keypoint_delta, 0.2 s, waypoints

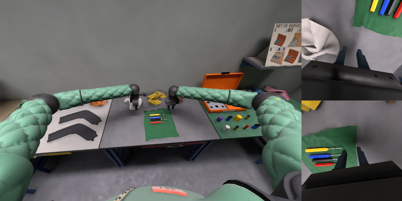R 183 706 612, 0 100 0, 97 0 23, 31. L -130 692 613, 0 100 0, 8 0 -100, 32. Base. Head -5 44. Camera 1581, 0 70 71, 100 0 0

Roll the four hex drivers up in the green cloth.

R504500509502499492497500508 L510502503 B500500500
